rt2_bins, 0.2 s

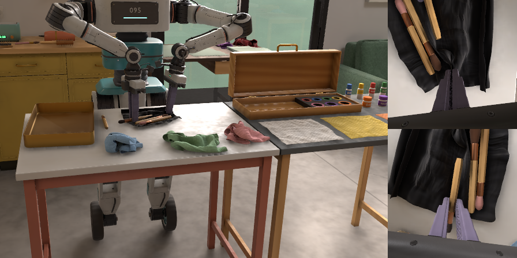R 380 -47 20, 0 0 -100, 95 30 0, 14. L 322 113 24, 0 -17 -99, -98 -18 3, 2. Base. Camera 2111 -300 618, -90 27 -35, 27 96 3

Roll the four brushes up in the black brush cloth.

0 128 128 128 128 128 128 234 127 131 129 128 128 128 255 128 128 128
